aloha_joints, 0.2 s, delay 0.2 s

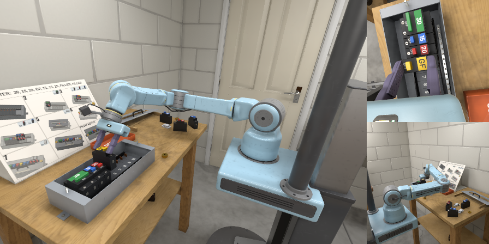R joints 12 93 104 95 -108 76 151, 544 383 1022, 1 64 -77, 100 -1 0, 43. Torso joints 597. Camera 104 747 1325, 35 -86 -37, -91 -40 6
[0.209, 1.628, 1.806, 1.662, -1.893, 1.320, 2.637, 0.60, 0.597]

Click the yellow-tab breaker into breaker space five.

[0.210, 1.681, 1.786, 1.671, -1.936, 1.300, 2.640, 0.47, 0.597]
